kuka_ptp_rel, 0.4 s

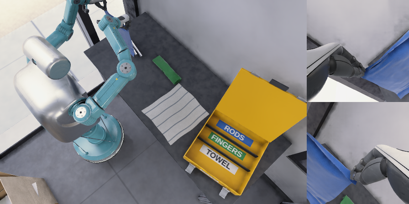R joints 109 2 -78 77 51 -83 66, 607 67 319, 22 3 -97, 97 13 22, 0, tips 16 40 124, 21 46 124, 8 49 126. L joints 69 31 -13 102 37 -102 16, 605 292 319, 23 -2 -97, -97 8 -23, 0, tips 14 -45 125, 21 -49 125, 5 -46 125. Torso joints 264. Base. Camera 115 -754 1339, 24 31 -92, 73 -69 -4

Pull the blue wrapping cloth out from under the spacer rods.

R: PTP_REL {A1 1.42, A2 -0.02, A3 0.96, A4 0.58, A5 0.52, A6 -1.47, A7 -0.44}
L: PTP_REL {A1 1.42, A2 0.24, A3 0.45, A4 1.21, A5 0.35, A6 -1.14, A7 0.27}
